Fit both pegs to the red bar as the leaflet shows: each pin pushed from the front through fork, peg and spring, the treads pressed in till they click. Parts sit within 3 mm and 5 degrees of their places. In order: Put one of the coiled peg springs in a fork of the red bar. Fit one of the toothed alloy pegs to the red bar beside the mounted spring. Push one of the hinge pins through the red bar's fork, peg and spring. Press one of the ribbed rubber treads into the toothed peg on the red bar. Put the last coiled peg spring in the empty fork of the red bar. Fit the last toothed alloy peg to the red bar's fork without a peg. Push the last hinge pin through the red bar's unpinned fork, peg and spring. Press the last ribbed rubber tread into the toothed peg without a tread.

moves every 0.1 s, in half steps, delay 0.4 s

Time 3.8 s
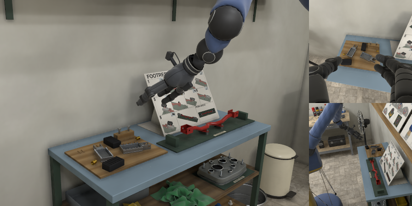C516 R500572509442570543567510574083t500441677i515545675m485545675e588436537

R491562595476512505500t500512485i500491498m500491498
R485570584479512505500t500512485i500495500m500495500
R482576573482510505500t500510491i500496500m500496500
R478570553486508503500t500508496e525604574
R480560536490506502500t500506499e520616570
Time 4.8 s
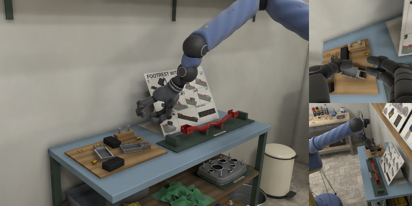C516 R493606552445579528579537549030t500472658i515524660m485524660e611483590

Rt500500501i500501501m500501501
R500498497i500501500m500501500
hold
R500496494
hold
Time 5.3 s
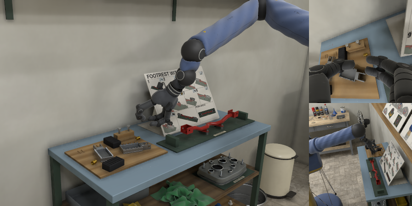C516 R493608552445579527579538549025t500475658i515522660m485522660e612488593

hold
hold
hold
hold
Re502504504
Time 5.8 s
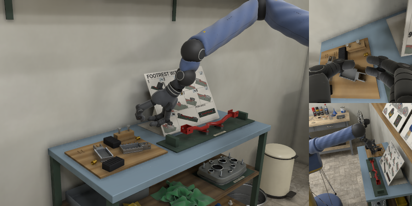C516 R493608552445579527579538549026t500475659i515523660m485523660e611488593

Re499502504
Re499500504
Re497500506
hold
Re496498504
R501500496e495496506
Re495494506
Re495496506
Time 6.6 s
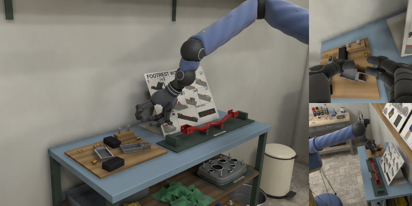C516 R492607552445579527579538549026t500475659i515523660m485523660e610487593

Re497494506
Re495494506
Re495494506
Re495492506
Re495492506
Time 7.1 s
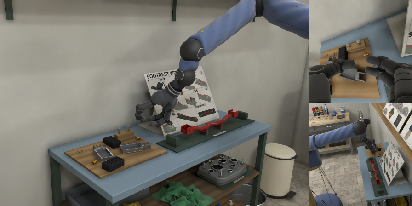C516 R492608552445579527579538549026t500475659i515523660m485523660e608484593

Re495490506
Re495492506
R503498497e495492506
Re493490505
Re493490505
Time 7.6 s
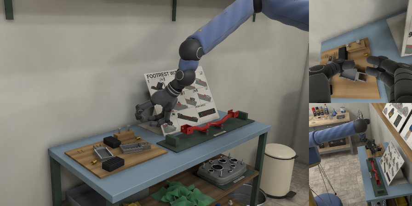C516 R492608552445579527579538549026t500475659i515523660m485523660e605480594

Re493490505
Re494490503
Re496492504
Re496492504
Re494490503
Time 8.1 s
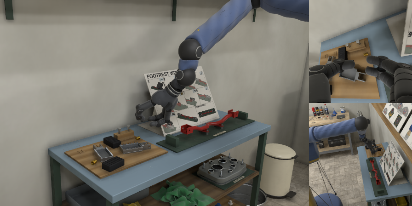C516 R492608552445579527579538549026t500475659i515523660m485523660e603476594

Re493490502
Re494488500
Re496492502
Re496492502
Re494488500
